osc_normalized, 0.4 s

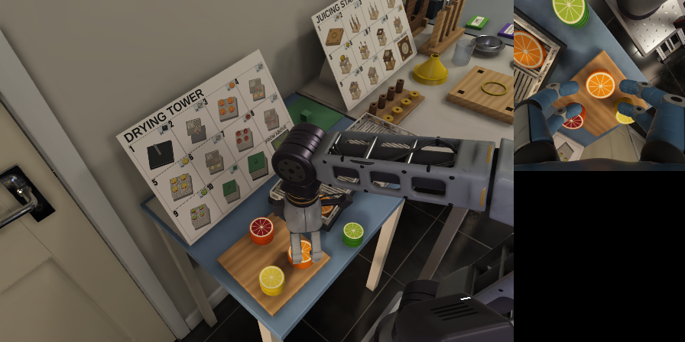R 567 76 875, 0 0 -100, -74 67 0, 53, tips 18 -35 134, 18 35 134, -18 34 134, -18 -35 134. Camera 301 393 1538, 52 -44 -73, -71 -70 -9

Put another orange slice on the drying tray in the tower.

[-0.010, 0.013, -0.068, 0.002, -0.005, 0.013, 0.15, 0.000, 0.000, 0.000, 0.000, 0.000, 0.000, 0.000, 0.000, 0.000, 0.000, 0.000, 0.000]
